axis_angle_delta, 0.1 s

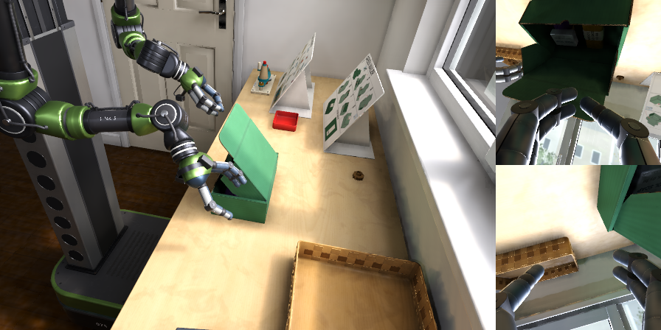R 520 -219 161, 73 11 -67, 2 98 18, 85, tips 0 -52 146, 12 50 147, -12 51 147. L 399 71 237, 78 -32 -53, 26 95 -18, 4, tips 0 11 145, 12 -10 146, -12 -10 146. Base. Camera 650 -796 698, -14 79 -60, 98 21 5

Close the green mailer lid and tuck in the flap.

right position: 4.9 3.7 0.1; rotation: 0.17 0.65 0.74 15.5; gripper: 8.6; thumb: 0.0 0.0 0.0; index: 0.0 0.0 0.0; middle: 0.0 0.0 0.0
left position: 2.4 -2.9 4.4; rotation: -0.38 0.89 -0.25 6.1; gripper: 0.6; thumb: 0.0 0.1 0.0; index: 0.0 -0.1 0.0; middle: 0.0 -0.1 0.0
base: 0.0 0.0 0.0
